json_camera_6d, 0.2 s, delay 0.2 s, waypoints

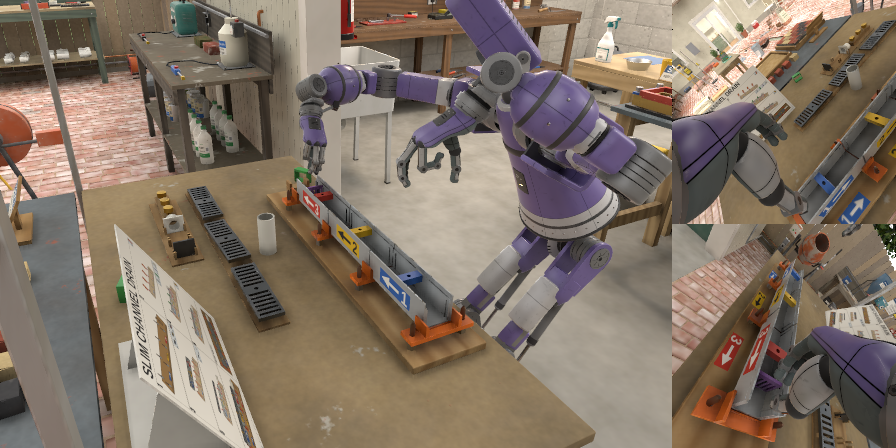R -67 -159 1530, -20 89 40, 27 44 -86, 21, tips 15 29 125, 24 64 126, 7 64 125, -10 42 59. L 178 -88 1032, 1 88 47, 99 -6 9, 78, tips 15 0 124, 24 -93 125, 6 -93 125, -10 -40 66. Base. Camera 728, 0 -88 -47
{"right": {"position": [-0.067, -0.159, 1.530], "rotation": [0.942, 0.065, 0.329, 0.268, 0.443, -0.856], "gripper": 0.021, "thumb": [0.015, 0.029, 0.125], "index": [0.024, 0.064, 0.126], "middle": [0.007, 0.064, 0.125], "ring": [-0.010, 0.042, 0.059]}, "left": {"position": [0.178, -0.088, 1.032], "rotation": [-0.105, -0.469, 0.877, 0.994, -0.056, 0.089], "gripper": 0.078, "thumb": [0.015, 0.000, 0.124], "index": [0.024, -0.093, 0.125], "middle": [0.006, -0.093, 0.125], "ring": [-0.010, -0.040, 0.066]}, "base": [0.000, 0.000, 0.000]}

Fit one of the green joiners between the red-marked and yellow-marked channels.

{"right": {"position": [-0.081, -0.215, 1.616], "rotation": [0.988, 0.150, -0.038, -0.104, 0.461, -0.881], "gripper": 0.036, "thumb": [0.015, 0.021, 0.125], "index": [0.023, 0.072, 0.126], "middle": [0.006, 0.072, 0.126], "ring": [-0.010, 0.040, 0.065]}, "left": {"position": [0.178, -0.089, 1.033], "rotation": [-0.099, -0.467, 0.879, 0.995, -0.053, 0.083], "gripper": 0.079, "thumb": [0.014, 0.000, 0.124], "index": [0.024, -0.094, 0.125], "middle": [0.006, -0.094, 0.125], "ring": [-0.010, -0.041, 0.066]}, "base": [0.001, 0.000, 0.000]}
